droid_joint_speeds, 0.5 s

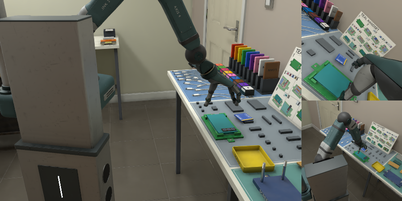R joints 69 34 119 -11 3, 265 -486 112, 3 1 -100, 32 -95 0, 96, tips 15 -12 123, 21 106 124, 4 106 125. Torso joints 678. Base. Camera -832 -452 573, 90 20 -38, 21 -98 -3

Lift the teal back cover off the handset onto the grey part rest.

[0.00, 0.15, -0.06, -0.10, 0.00, 0.04, 0.000, 0.010, 0.002, 0.000, -0.012, 0.002, 0.000, -0.010, 0.000, 0.000, 0.000, 0.000, 0.000]
